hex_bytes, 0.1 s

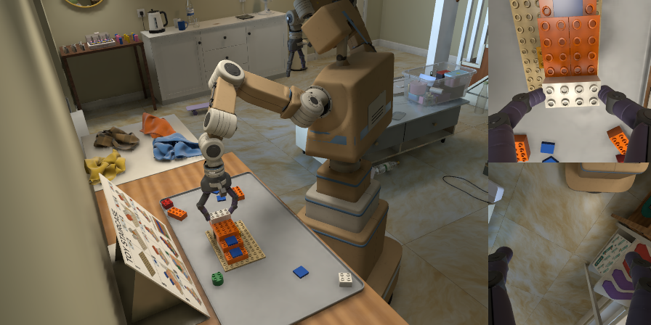R 201 542 1793, 0 100 0, -58 0 -81, 126, tips 0 -74 146, 0 74 147. L -134 725 962, -1 100 0, -93 -1 -38, 56, tips 0 39 145, 0 -34 145. Base. Camera 814, -4 50 87, 100 8 0

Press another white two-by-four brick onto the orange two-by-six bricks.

7FE80E7FE8008008000008008008008008008007FF8137D4800800800ABA800800800800800800800800800
